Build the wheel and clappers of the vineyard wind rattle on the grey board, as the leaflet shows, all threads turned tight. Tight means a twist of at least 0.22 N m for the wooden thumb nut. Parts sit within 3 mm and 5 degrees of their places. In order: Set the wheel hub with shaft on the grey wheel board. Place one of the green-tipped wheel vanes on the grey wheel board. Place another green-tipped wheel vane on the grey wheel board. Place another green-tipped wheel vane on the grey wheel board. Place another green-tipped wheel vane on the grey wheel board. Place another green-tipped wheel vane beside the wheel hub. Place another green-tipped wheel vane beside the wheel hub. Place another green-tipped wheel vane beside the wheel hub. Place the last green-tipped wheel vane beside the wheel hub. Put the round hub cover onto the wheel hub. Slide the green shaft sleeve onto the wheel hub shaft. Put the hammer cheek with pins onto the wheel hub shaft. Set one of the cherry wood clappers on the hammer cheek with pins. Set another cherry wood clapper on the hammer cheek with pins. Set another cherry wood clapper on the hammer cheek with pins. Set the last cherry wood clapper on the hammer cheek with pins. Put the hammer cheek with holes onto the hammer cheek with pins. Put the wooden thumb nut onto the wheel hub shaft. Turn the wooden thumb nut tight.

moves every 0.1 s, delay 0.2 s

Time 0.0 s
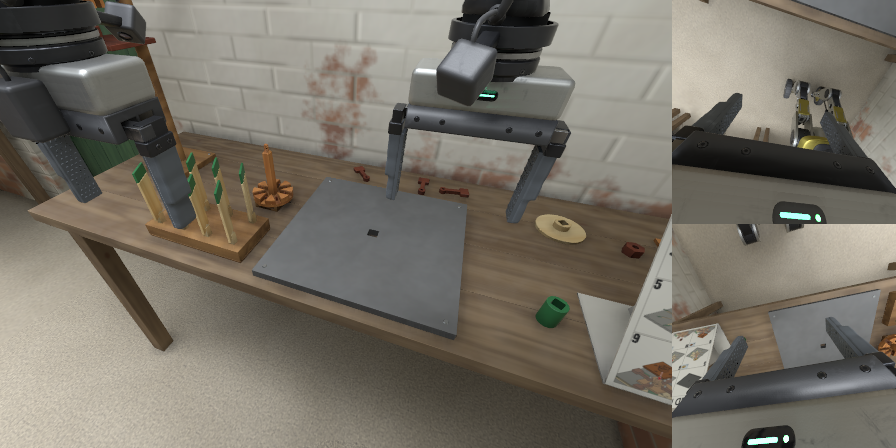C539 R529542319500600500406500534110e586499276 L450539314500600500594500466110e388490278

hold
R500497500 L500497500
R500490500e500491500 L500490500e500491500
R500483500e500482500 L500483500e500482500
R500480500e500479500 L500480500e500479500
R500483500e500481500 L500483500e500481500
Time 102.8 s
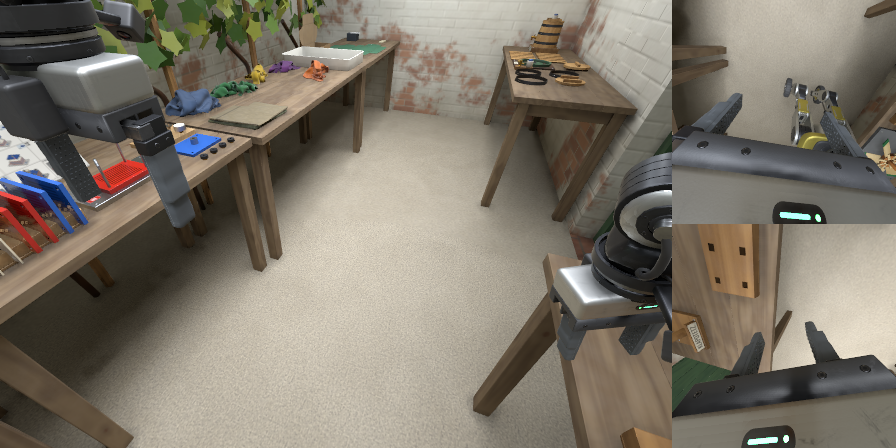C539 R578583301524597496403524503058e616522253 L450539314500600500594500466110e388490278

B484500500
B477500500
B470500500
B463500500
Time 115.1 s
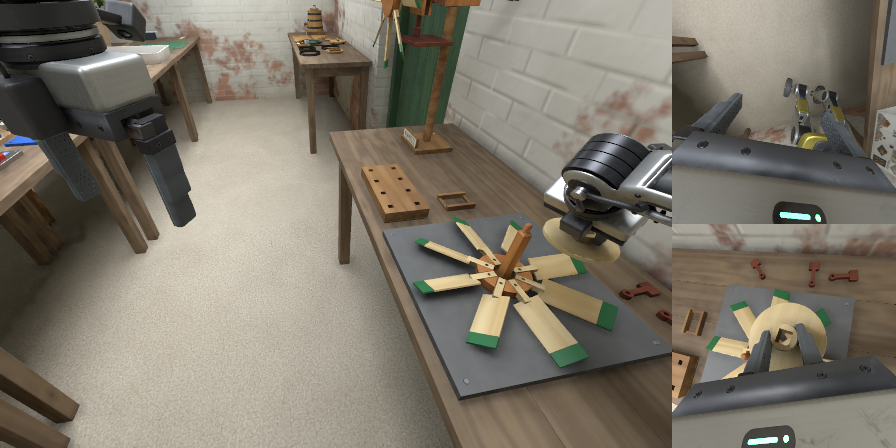C539 R604579354554576537555501416035e605532268 L450539314500600500594500466110e388489278

R485502517500496499500
R492506509501498500500
R497505504
R499502501500499500500
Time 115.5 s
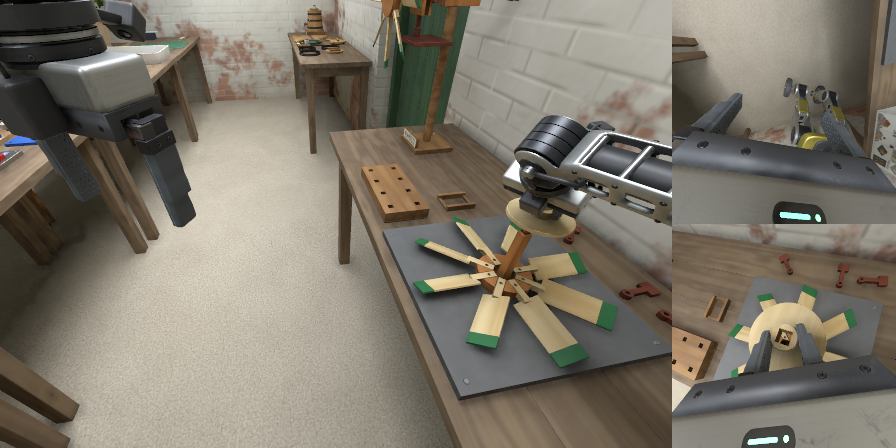C539 R594578365552575542563500423035e596532277 L450539314500600500594500466110e388489278

hold
hold
hold
R500506499
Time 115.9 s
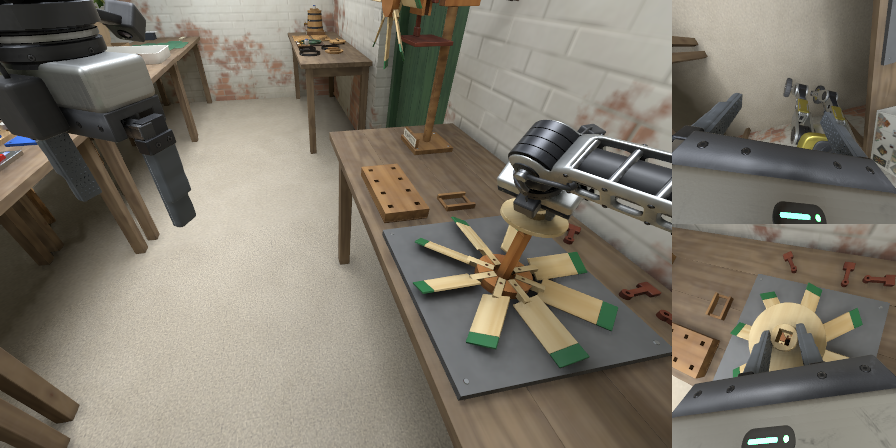C539 R593579366551574543564500424035e595532277 L450539314500600500594500466110e388490278

R500512499500498499500
R500516499
R499515500500499500500
R499512500
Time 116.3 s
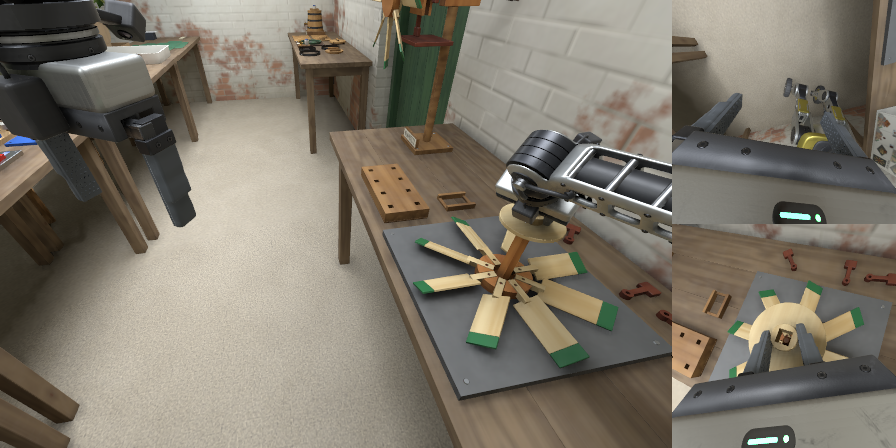C539 R593583366551574544566500425035e595534277 L450539314500600500594500466110e388490278

R500509499
R500508500
R500508500
R500509500
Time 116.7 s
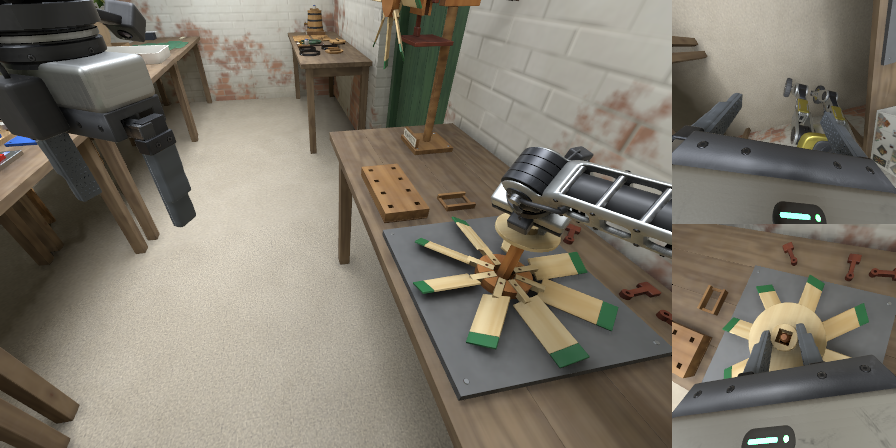C539 R593587366551574544566500425035e595536277 L450539314500600500594500466110e388490278

R500511500
R500517500
R500524500
R500528500
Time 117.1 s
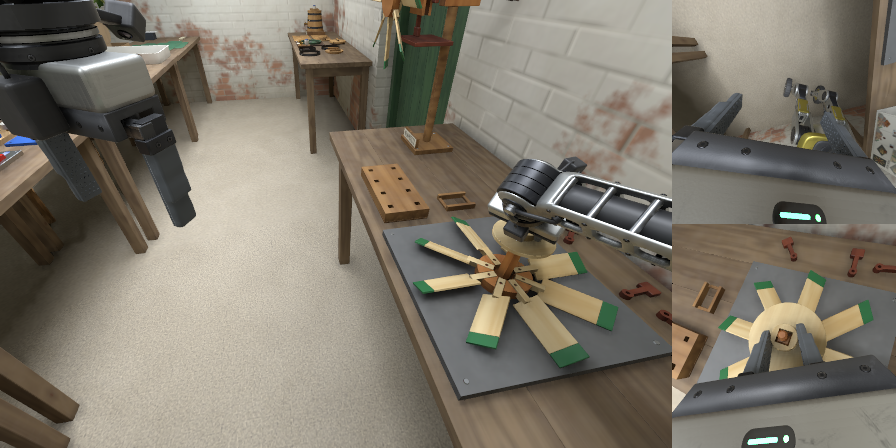C539 R593592366551574544566500425035e594539277 L450539314500600500594500466110e388490278

R500529500
R500530499
R500529499e492511502
R500524500
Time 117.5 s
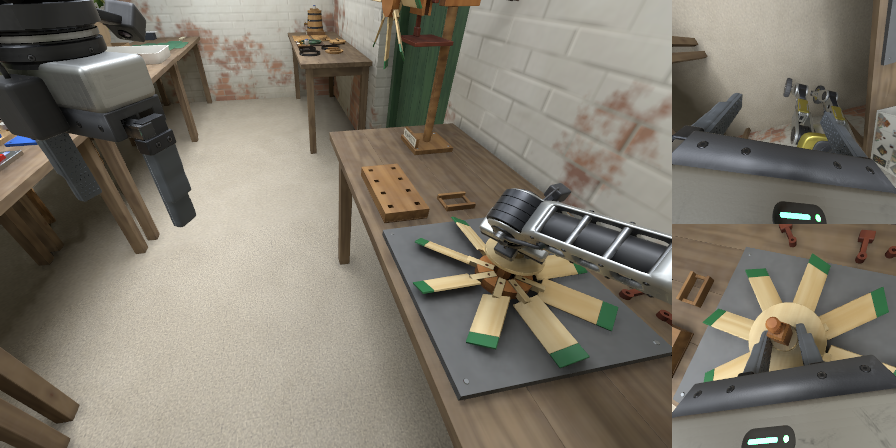C539 R593605366551574544566500425035e592544277 L450539314500600500594500466110e388490278

R499518500
R500512500
R500508500
hold
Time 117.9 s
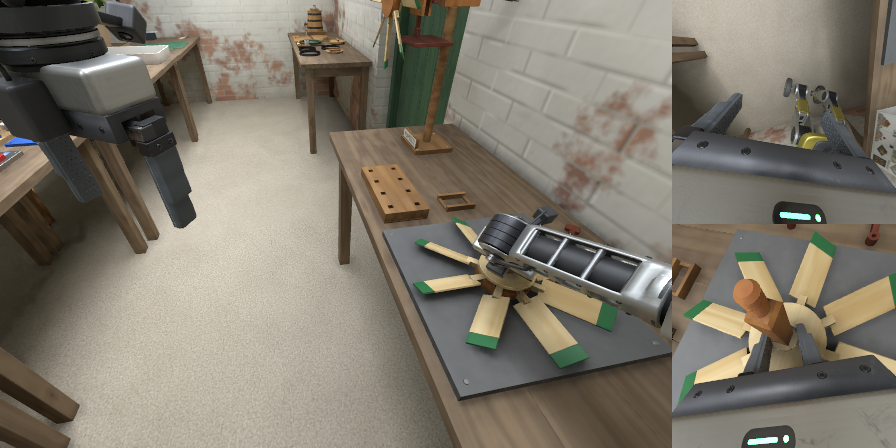C539 R593615366551574544566500425035e589549278 L450539314500600500594500466110e388490278

hold
R500501500
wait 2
R500501500500500500512
hold
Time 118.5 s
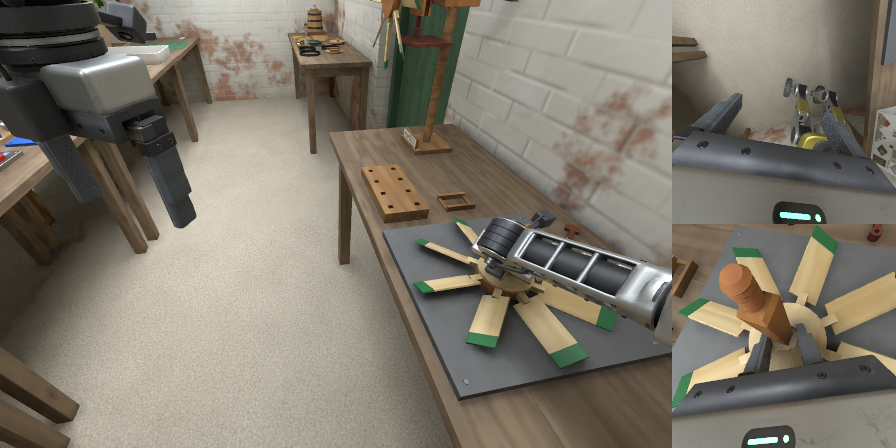C539 R593616366551574544566500425034e588551278 L450539314500600500594500466110e388490278

hold
hold
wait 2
R497496497
R492488493
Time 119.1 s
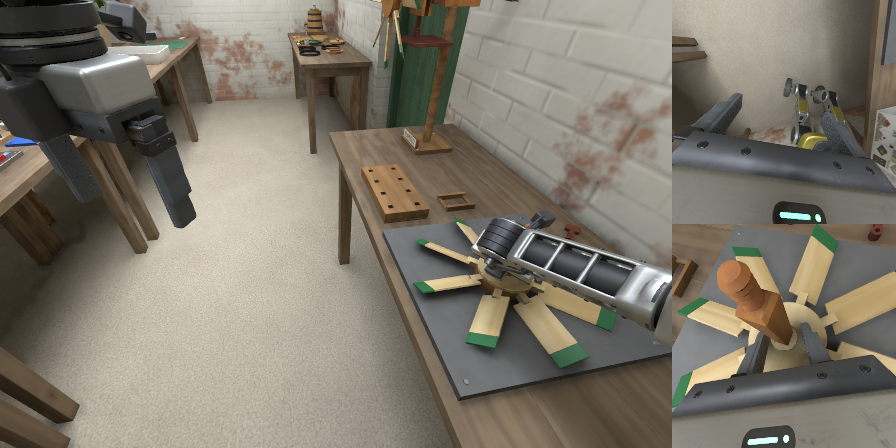C539 R593617366550574544566500425046e588551278 L450539314500600500594500466110e388490278

R490482490
R489482489499500500500
R491487488497496500500
R496492486493491501500
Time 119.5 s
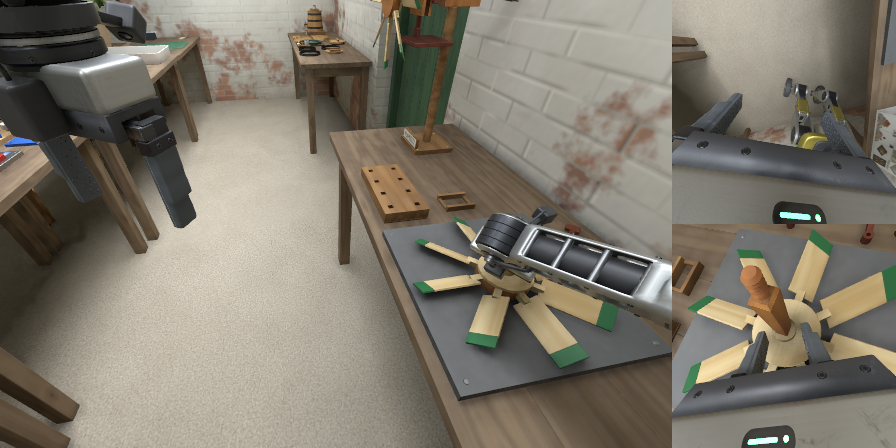C539 R589611362551574544566500425046e591548277 L450539314500600500594500466110e388490278

R500497480489484503510
R501499475486478504500
R502501469484472505500
R502503464484467506500
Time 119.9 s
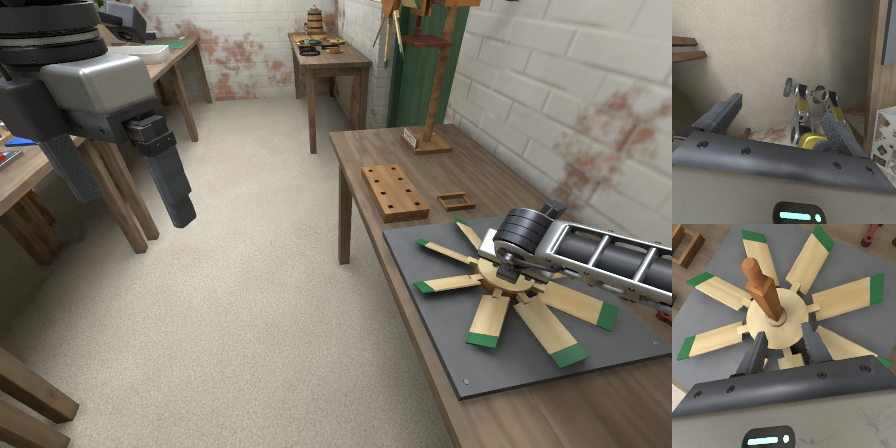C539 R588608355540581543579493439057e598544272 L450539314500600500594500466110e388490278

R502503461485464507500
R501504460487463508500
R501504462491464509500
R502503463493466509500
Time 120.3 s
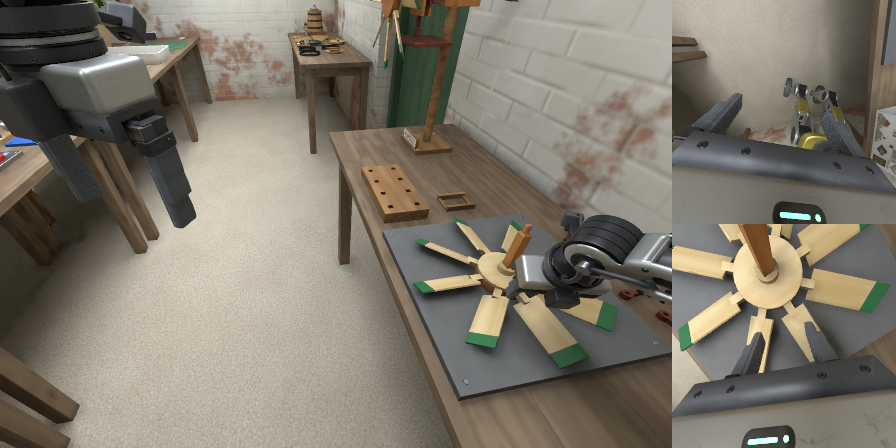C539 R588609339512593536599492487056e612540259 L450539314500600500594500466110e388490278

R502503464495467509500
R502504464498468509500
R502504464500469510500
R502503463501469511500
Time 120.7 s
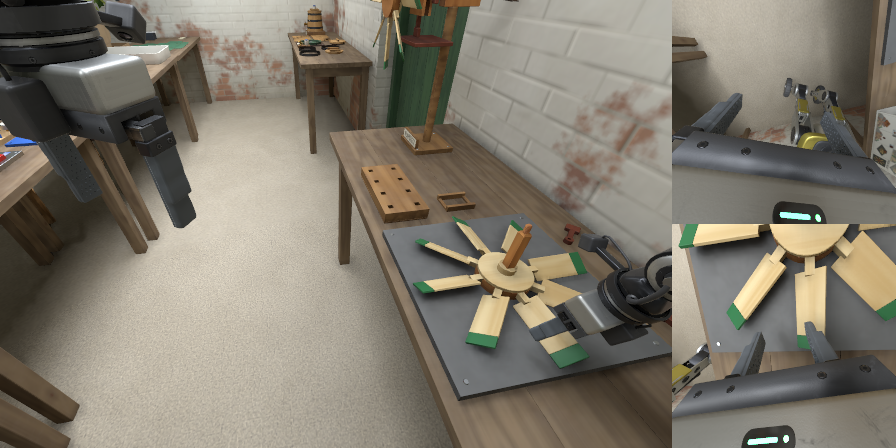C539 R589610322482595526592507538056e620539244 L450539314500600500594500466110e388490278

R502503462503469511500
R502504461505469512500
R502504459507469514500
R501504457508469515500e502502479
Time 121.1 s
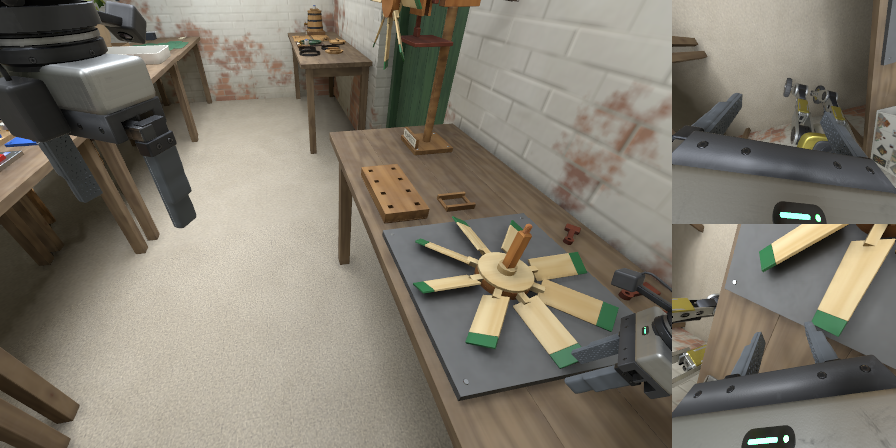C539 R589612308460590516567517572056e624540231 L450539314500600500594500466110e388490278

R501504456510470515500e502500481
R500505455512472516500
R499506458511476516500
R498506464510480514500
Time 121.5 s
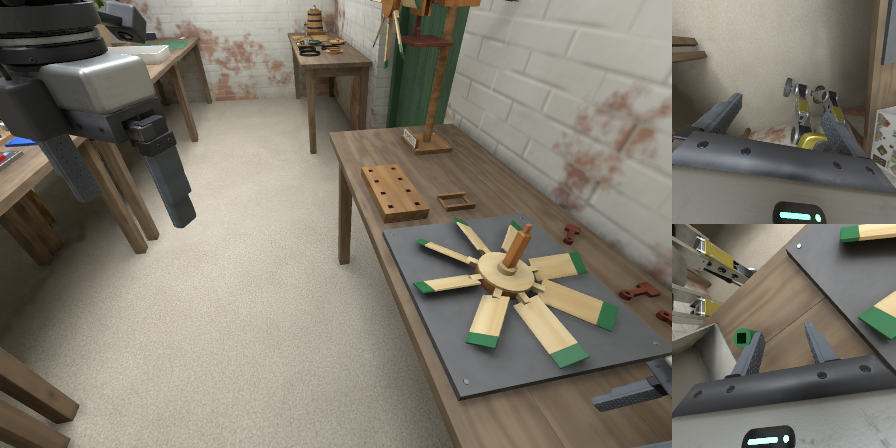C539 R590613286435576501519514597056e625541221 L450539314500600500594500466110e388489278

R496506473508486510500
R494506483505492506500
R494504491503495503500
R497502496501498501500
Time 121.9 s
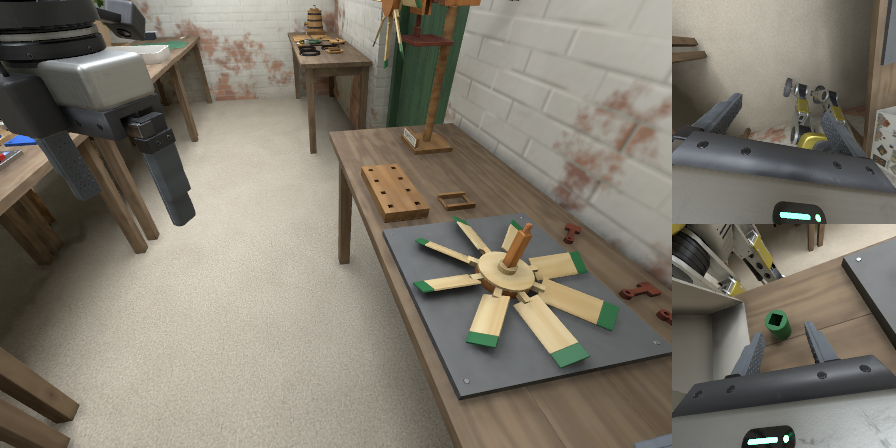C539 R589616272423563492491501600056e625543215 L450539314500600500594500466110e388489278

hold
hold
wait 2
R493506500
R485512499
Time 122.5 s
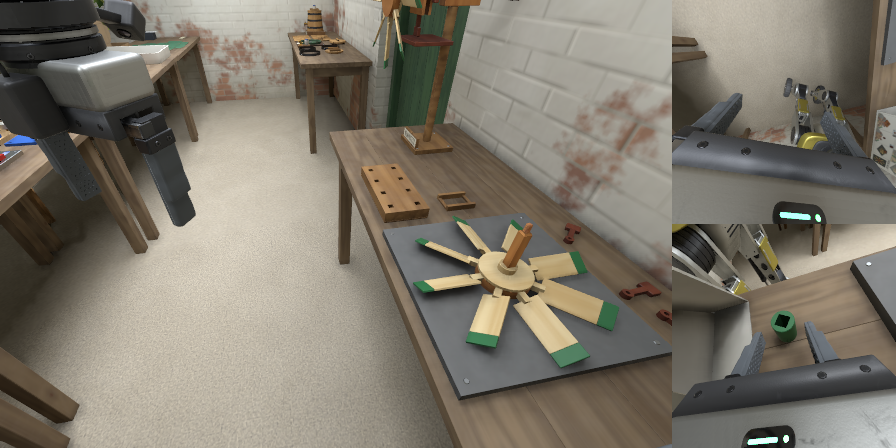C539 R587616270422562491489500599056e624543215 L450539314500600500594500466110e388489278

R482514497
R484513497
R487510498
R489508499
